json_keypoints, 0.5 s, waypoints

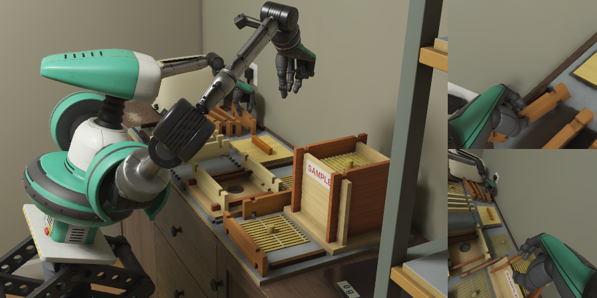R 497 -248 379, -1 0 -100, 82 57 0, 31, tips 15 24 124, 24 70 125, 6 69 125, -10 40 66, -21 39 59. L 719 405 62, -1 -1 -100, -99 14 0, 8, tips 15 -35 124, 23 -58 126, 5 -58 125, -10 -40 66, -21 -39 60. Base. Camera -234 -1419 842, 39 82 -41, 90 -43 0
{"right": {"points": [497.8, -248.3, 499.5, 476.2, -262.3, 379.6, 517.9, -233.3, 379.4], "thumb": [15.0, 23.8, 124.3], "index": [23.6, 70.0, 125.5], "middle": [5.9, 69.3, 125.3], "ring": [-10.1, 39.9, 66.0], "little": [-21.0, 39.0, 59.3]}, "left": {"points": [719.5, 405.2, 182.4, 705.1, 406.5, 62.5, 732.4, 402.7, 62.4], "thumb": [15.0, -35.2, 124.0], "index": [22.6, -57.7, 125.9], "middle": [5.3, -57.7, 125.0], "ring": [-10.0, -40.1, 66.2], "little": [-20.9, -39.0, 59.8]}, "base": [0.0, 0.0, 0.000]}

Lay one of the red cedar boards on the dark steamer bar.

{"right": {"points": [497.7, -248.4, 499.5, 476.0, -262.4, 379.5, 518.0, -233.2, 379.4], "thumb": [15.1, 23.7, 124.3], "index": [23.6, 70.1, 125.5], "middle": [5.9, 69.4, 125.4], "ring": [-10.3, 40.1, 65.5], "little": [-20.6, 39.0, 59.2]}, "left": {"points": [712.6, 396.6, 242.4, 702.1, 397.8, 122.4, 721.7, 393.9, 122.3], "thumb": [16.9, -46.5, 120.4], "index": [22.0, -51.9, 123.9], "middle": [5.7, -53.3, 123.0], "ring": [-10.1, -40.9, 66.2], "little": [-20.5, -39.1, 59.9]}, "base": [-0.1, 0.0, 0.000]}
